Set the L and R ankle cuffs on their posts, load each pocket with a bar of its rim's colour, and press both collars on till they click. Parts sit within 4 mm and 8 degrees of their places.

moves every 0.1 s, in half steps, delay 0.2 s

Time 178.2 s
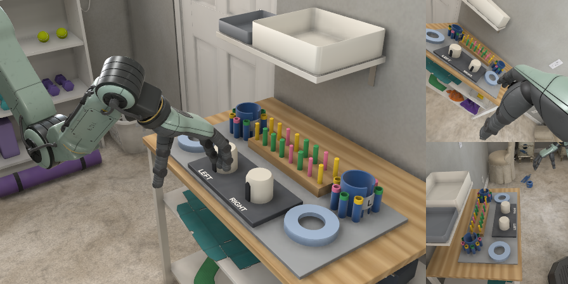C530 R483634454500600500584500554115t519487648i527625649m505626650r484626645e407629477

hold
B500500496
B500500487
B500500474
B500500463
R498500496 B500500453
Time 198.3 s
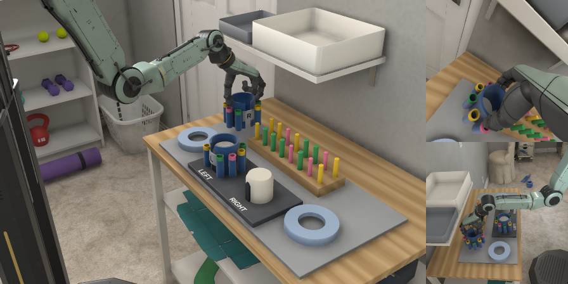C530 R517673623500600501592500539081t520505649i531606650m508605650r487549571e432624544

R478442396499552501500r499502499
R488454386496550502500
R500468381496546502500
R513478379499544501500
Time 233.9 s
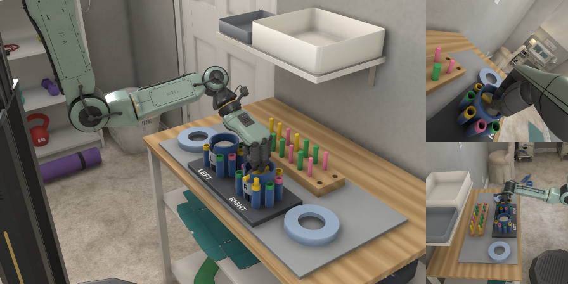C530 R524681526508599491566488426000t519546648i522564650m508553589r487548579e416631521

R507498504507504507500i499508499
R510498504507504507500
R509498502507506507500
R507500504507506507500
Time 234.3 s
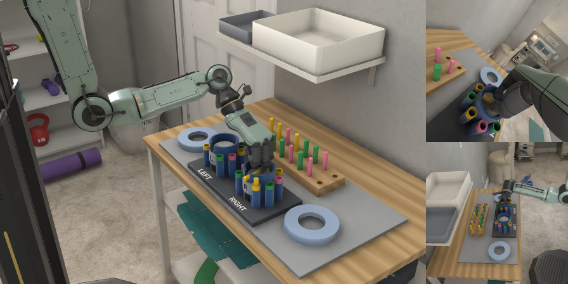C530 R525681527505600494565493424002t519540649i521571650m508553589r487548579e419630522

R506502503507502504500
R503508500
R500510500500500500500
R499510501
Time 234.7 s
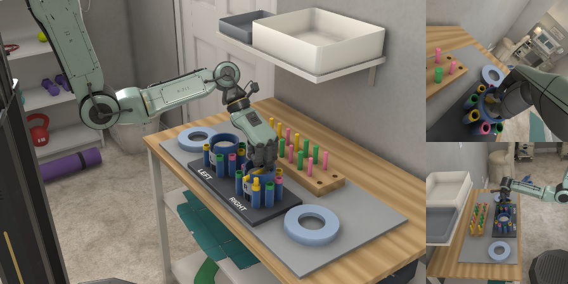C530 R527681528500600500562500422004t520540649i521573650m508553589r487548579e423630523

R500508500
hold
hold
Rt500503500i500499500
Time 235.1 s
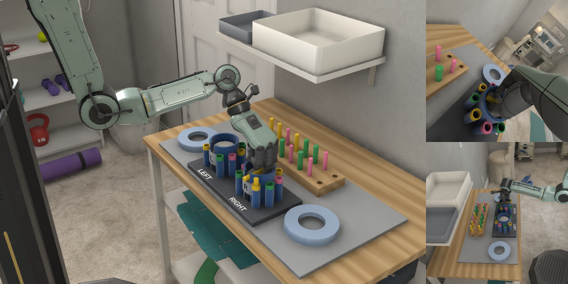C530 R527683528500600500562500422004t520539649i521573650m508553589r487548579e423630523

Rt500505500i500496500
Rt500505500
Rt500505500i501496500
Rt500503499i500498499
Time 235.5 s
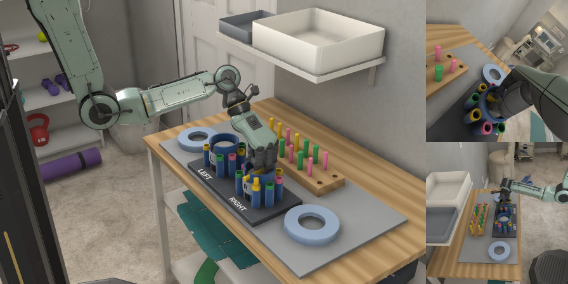C530 R527683528500600500562500422001t520542649i521571650m508553589r487548579e423630523

Rt501506498i501495498m500500496r500500497
R499502499r500500496
R494500497t500507498i501493498m500500496
R491500495m500500496r500500497
R490500493m500500496r500500497
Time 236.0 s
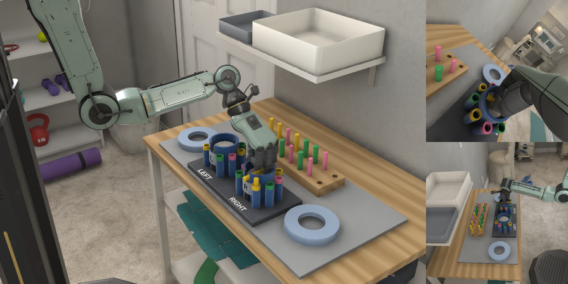C530 R527683528500600500562500422000t520543649i522570650m508553586r487548577e422630523

R490500493m500500496r500500497
R491500495t501507498m500500496r500501497
R493500496
R494500497m500500497r500501498
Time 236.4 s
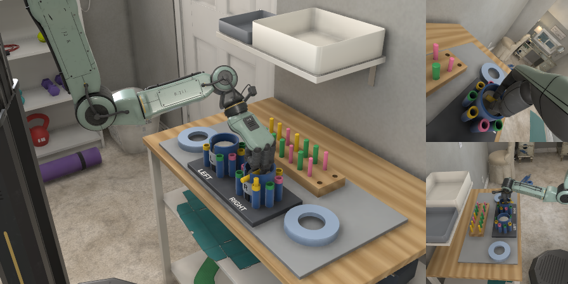C530 R525683526500600500562500422000t519543649i522570650m508553582r487548573e420630522

hold
Rr500501498
hold
hold
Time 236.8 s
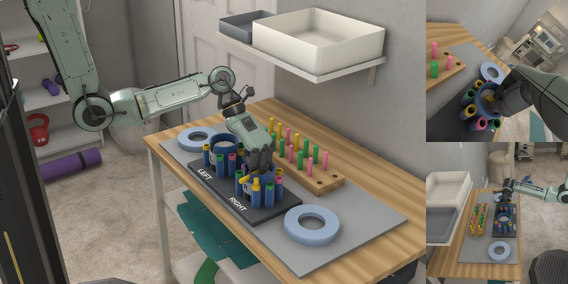C530 R524683526500600500562500422000t519543649i521570650m508553578r487550570e419630521

Rt501505499i501496499
Rt500501500i500499500
Rt500499500i500501500r500500501
hold
Rt500499500i500501500
Rt500499500i500501500
Rt500497500i499503500
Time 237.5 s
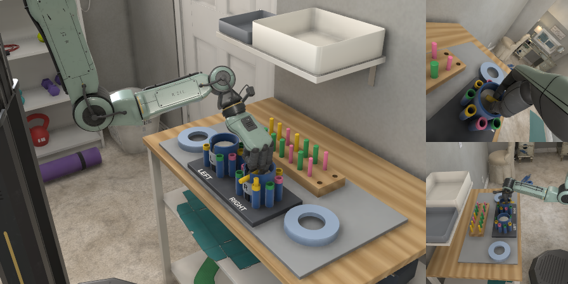C530 R524683526500600500562500422001t519542649i522571650m508553578r487551570e419630521

hold
Rm500500502r500499501
Ri500499500r500498505
R500498500i500499500m500497505r500499506
R500492500i500499500m500499508r500499507
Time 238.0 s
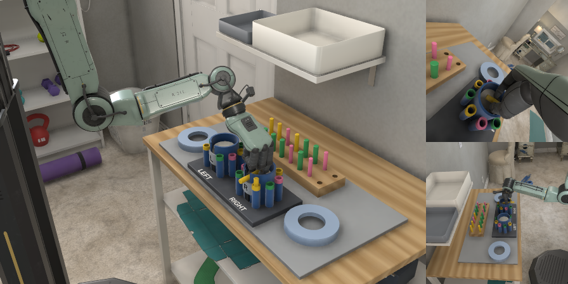C530 R524683526500600500562500422005t519539649i521574650m508553579r487550571e419630521

R500488500i500501500
R500484500r500500503
R500480500t501498500i500502500m500500503
R500472500500498500500t500494500i499505500m500501503r500500501
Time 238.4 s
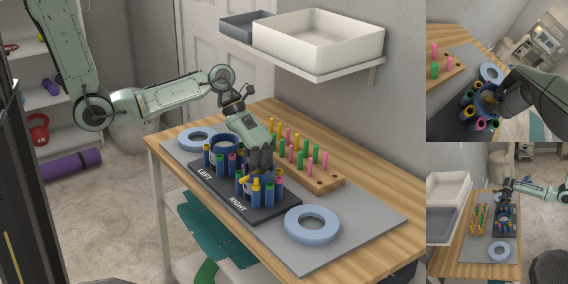C530 R524681526500600500562500422004t519539649i521574650m508552587r487548578e419630521

R500470500500492500500t500491500i499508500
R499482499500478500500t500489500i499510500
R497494497500468500500t500489500i499511500
R496498496500466500500t500489500i499511500
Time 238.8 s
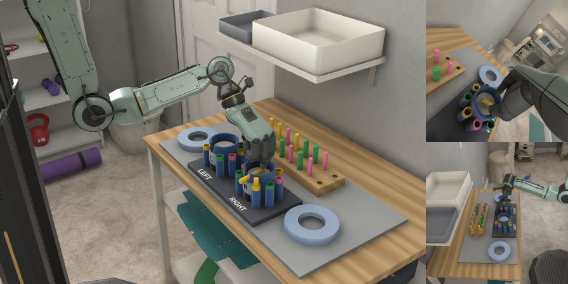C530 R524676526500600500566500425015t519532649i520580650m508553590r487548579e419630521

R496500496500466500500t500489500i499511500
R498500496500466500500t500489500i500511500
R498500496500466500500t500489500i500511500
R497498497501466499500t500488500i500511500
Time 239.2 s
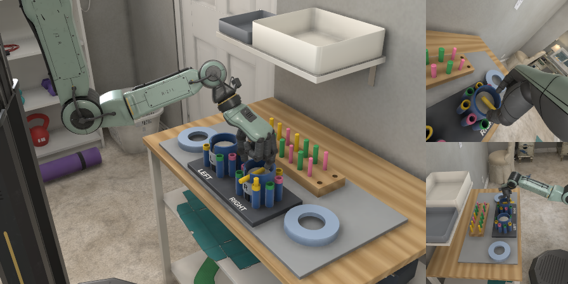C530 R523675525500600500584500445035t519519649i519594650m508553590r487548579e413631519

R497500497501466499500t500488500i500511500
R497500497499466499500t500488500i500511500
R497498497500466500500t500491500i500508500
R496500496500466500500
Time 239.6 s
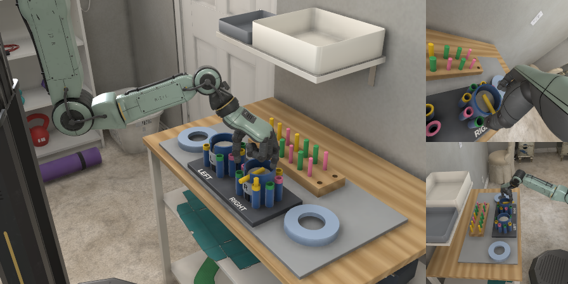C530 R522675524500600500595500469057t519504649i519608650m508553590r487548579e408631518

R497500497500466500500
R497500497500466500500
R498498496500466500500
R497498497500466500500
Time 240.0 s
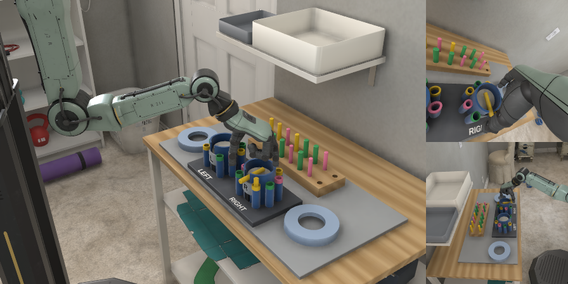C530 R522675524500600500600500496067t519497649i519614650m508553590r487548579e406631518

R497500497500466500500
R497500497500466500500
R497500497501466501500
R498500496501466501500
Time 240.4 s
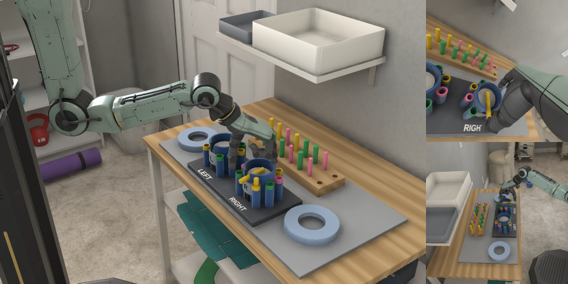C530 R521675523500600499598500522067t519497649i519614650m508553590r487548579e407631518

R498498496500466500500
R496500496500466500500
R497500497500468500500
R498498496500472500500
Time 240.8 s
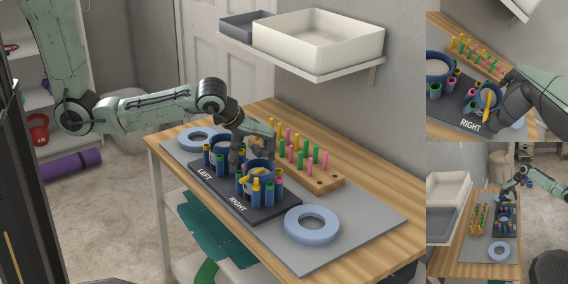C530 R520675523501600500588500547067t519497649i519614650m508553590r487548579e411631517

R497500497501478501500
R499500499501488501500
hold
hold
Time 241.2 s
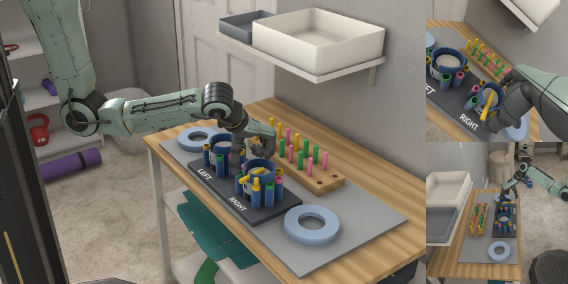C530 R520675522501600500577499563067t519497649i519614650m508553590r487548579e416631516

R499508501
R499514501
R499516501501500499500
R500516500
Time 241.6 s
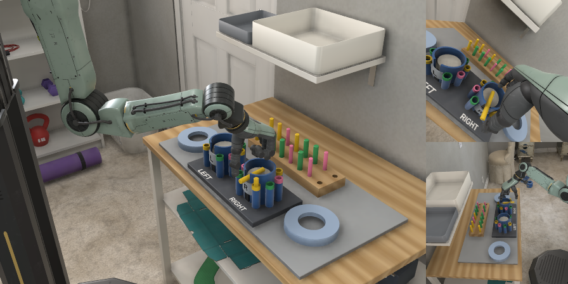C530 R520676522500600500577500564067t519497649i519614650m508553590r487548579e416631516

R500518500
R500516500
R500516500
R500514500
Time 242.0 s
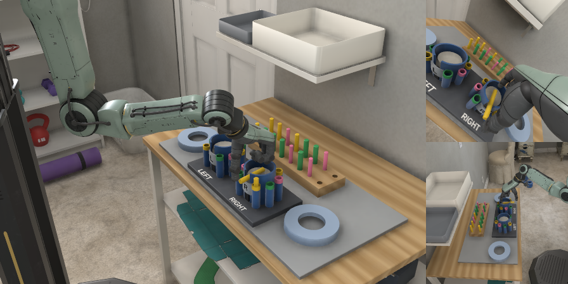C530 R520679522501600501577499564067t519497649i519614650m508553590r487548579e415631516

R500512500
R500508500
R500506500
R500506500
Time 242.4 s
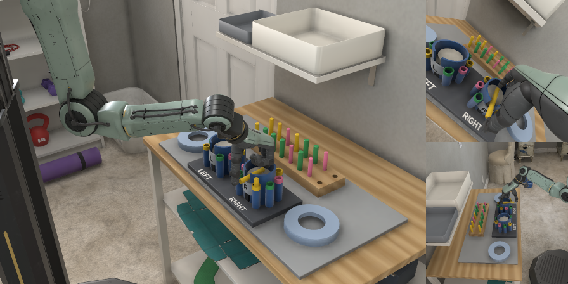C530 R520682522501600501577499564067t519497649i519614650m508553590r487548579e415631516

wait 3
Rt500502500i500498500
Rt500503500i500497500
Rt500503500i500497500
Rt500503500i500497500
Rt500503500i500497500
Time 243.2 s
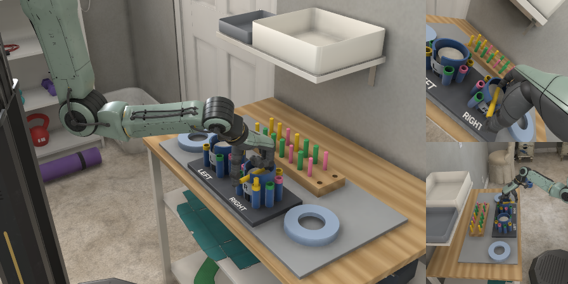C530 R520683522501600501577499564064t519499649i519612650m508553590r487548579e415631516

Rt500503500i500497500
Rt500503500i500497500
Rt500499500i500499500
Rt500504500i500496500m500500498r500500499
Rt500508501i500492501m500499496r500500496
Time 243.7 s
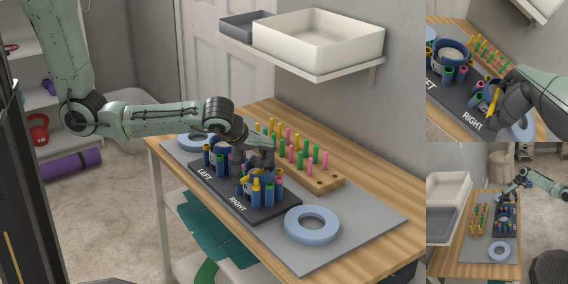C530 R520683522501600501577499564060t519502649i519609650m508553590r487548579e415631516

Rt501510501i501491501
Rt501510500i501490500m500500496r500500496
Rt500510500i501490500m500500496r500500497
Rm500500496r500500497
Rm500500496r500500497
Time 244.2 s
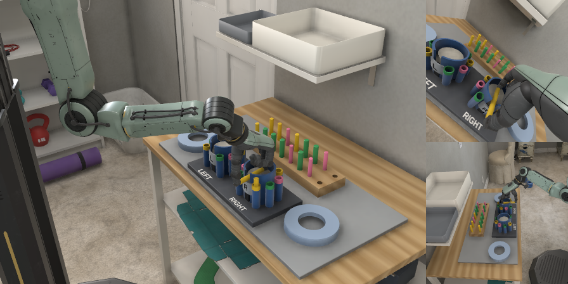C530 R520683522501600501577499564057t520503649i520608650m508552585r487549575e415631516

Rm500500496r500501497
hold
R500496500m500500497r500501497
R500490500
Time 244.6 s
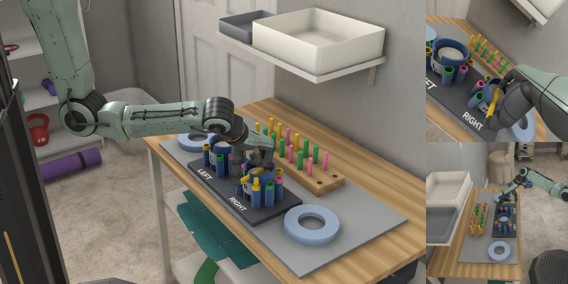C530 R520683522501600501577499564057t519503649i520607650m508552580r487549571e415631516

R500482500m500501498r500501498
R500472500
R500468500m500501498r499502499
R500468500
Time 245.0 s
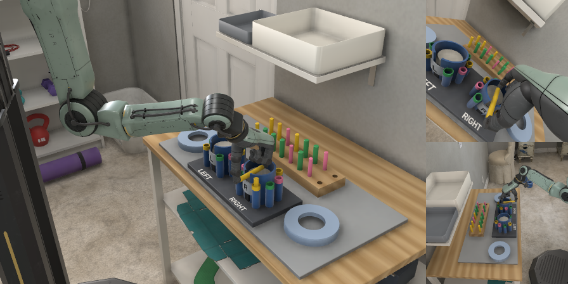C530 R520681522501600501577499564058t519503649i520607650m508553577r487550568e415631516

R500476500
R500488500
hold
hold
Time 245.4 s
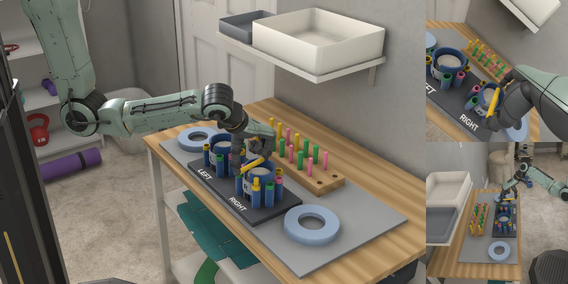C530 R520675522501600501577499564058t519503649i520607650m508554575r486552567e416631516

R500496500
R503488500500504500500
R515470498500520500500
R531454496500540500500
R546448494500550500500
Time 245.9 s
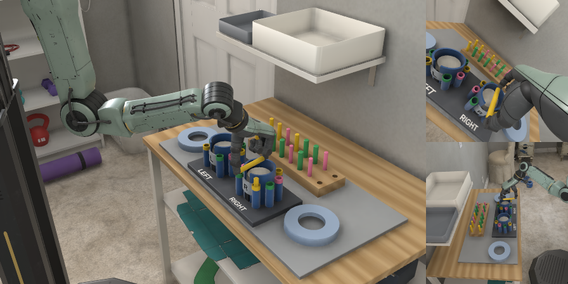C530 R520674522501600501578499563058t519503649i520607650m508554575r486552567e416631516

R561452493500554500500
R572460492500556500500
R577468492500556500500
R580478492500556500500
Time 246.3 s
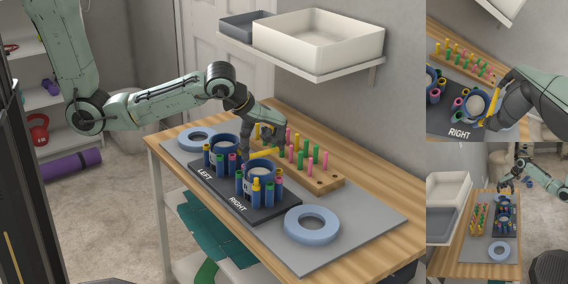C530 R530663521501600501595499532058t519503649i520607650m508554575r486552567e420630516

R580484492500556500500
R580488492499554499500
R583492492497554500500
R584494490497556500500
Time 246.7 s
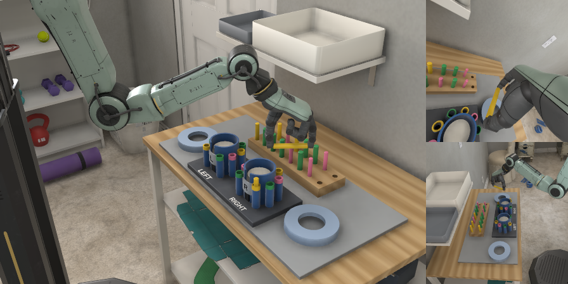C530 R547658519500600501599500489058t519503649i520607650m508554575r486552567e435627517

R584494490499556499500t501510501
R580496492500552500500
R573496491500548500500
R565498491499542499500
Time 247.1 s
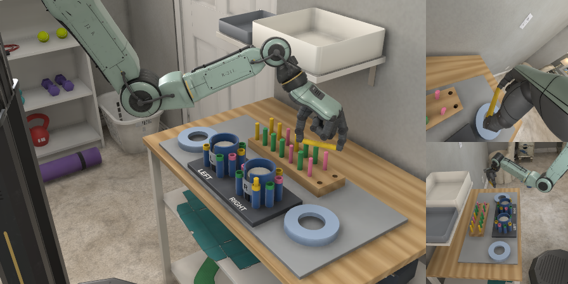C530 R566657516500600501586500449058t519503649i520607650m508554575r486552567e454620521

R555500493497536500500
R548500495499534501500
R545498495500532500500
R541498494499528499500
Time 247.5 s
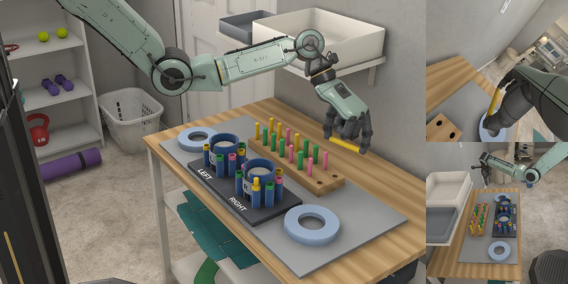C530 R581656515500600500565500424058t520503649i520607650m508554575r486552567e472607525

R535498494499524499500
R522498496500516500500
hold
hold
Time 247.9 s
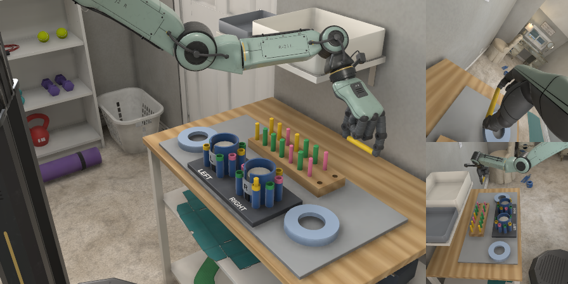C530 R590656514500600500546500411058t520503649i520607650m508554575r486552567e487592528

hold
hold
R500504500
R500512500e500514500
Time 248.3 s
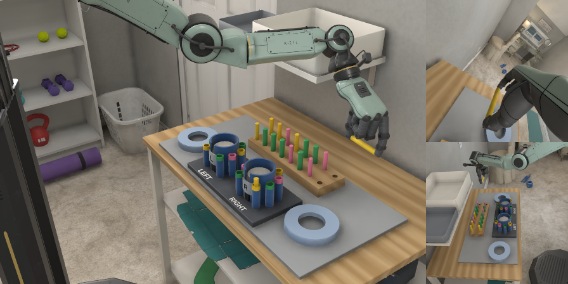C530 R591656513500600500544500410058t520503649i520607650m508554575r486552567e489590528

R500524500e500528500
R500534500e500538500
R501544501e500540500
R500552500e500542500
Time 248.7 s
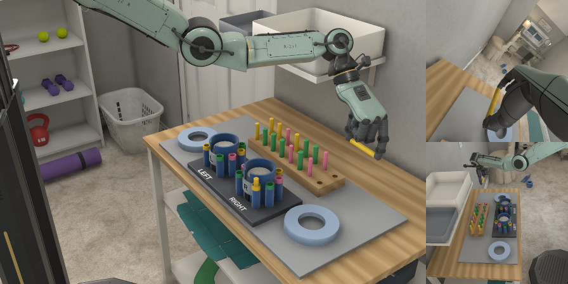C530 R591659513500600500544500410058t520503649i520607650m508554575r486552567e489593528

R500550500e500542500
R500542500e500544500
R500540500e500544500
R500542500e497544500
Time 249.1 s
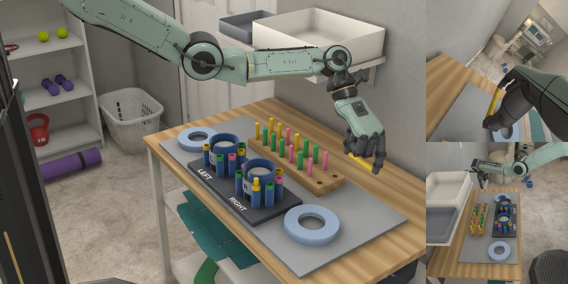C530 R591670513500600500544500410058t520503649i520607650m508554575r486552567e489602528

R500544500e500544500
R500542500e499544501
R500540500e497544500
R500542500e497544500
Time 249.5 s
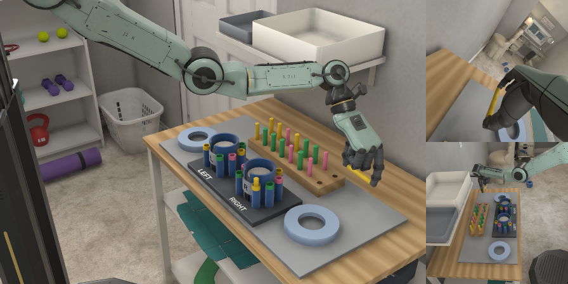C530 R591680513500600500544500410058t520503649i520607650m508554575r486552567e489612528

R500544500e500544500
R500544500e500544500
R500542500e497546500
R499540501e497546500
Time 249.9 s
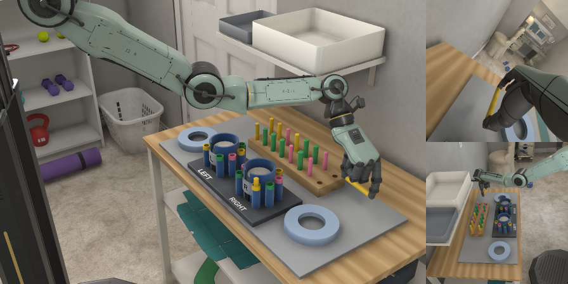C530 R591690513500600500544500410058t520503649i520607650m508554575r486552567e489621528

R497536500e497546500
R500528500e497544500
R501516499e500526500
hold
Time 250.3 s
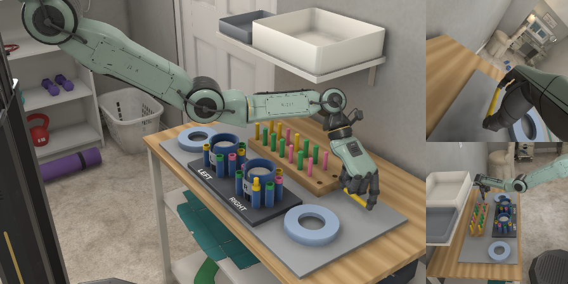C530 R591699513500600500544500410058t520503649i520607650m508554575r486552567e489632528

R500498500
hold
hold
R500508500
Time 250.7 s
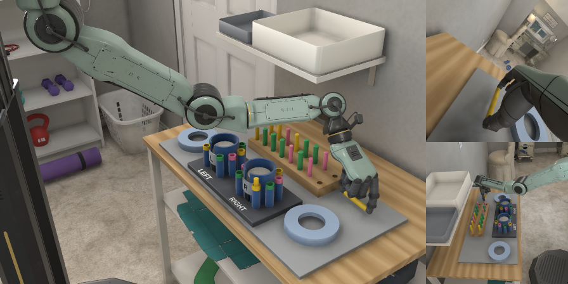C530 R591701513500600500544500410058t520503649i520607650m508554575r486552567e489635528

R500514500
R500516500
R500516500
R500516500
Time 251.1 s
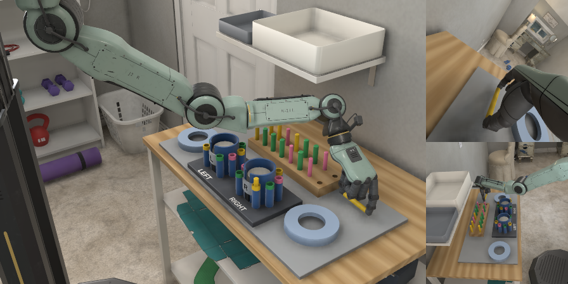C530 R591703513500600500544500410058t520503649i520607650m508554575r486552567e489635528

R500512500
hold
Rt500507500i500493500
Rt500502500i500498500
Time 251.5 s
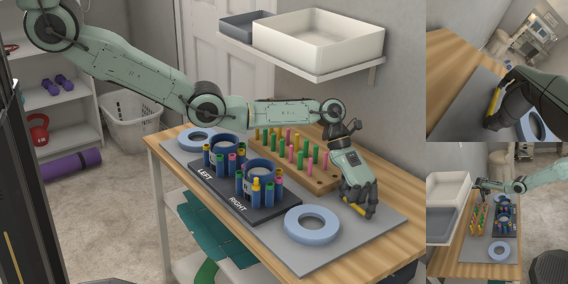C530 R591706513500600500544500410058t520503649i520607650m508554575r486552567e490634528

Rt500499500i500501500
hold
Rt500499500i500501500
Ri500501500
Rt500497500i500503500
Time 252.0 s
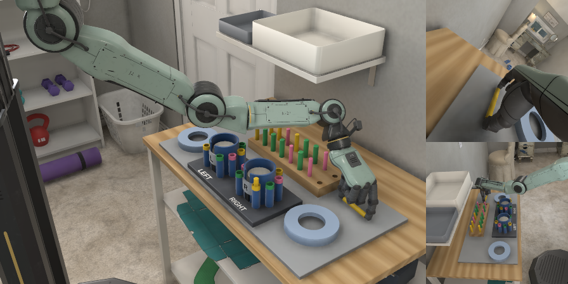C530 R591706513500600500544500410060t520501649i520609650m508554575r486552567e490634528

Rt500495500i500506500m500499504r500499503
Rm500499507r501497507
Rt500498500m500501508r501497508
R500498500m500500507r500498508
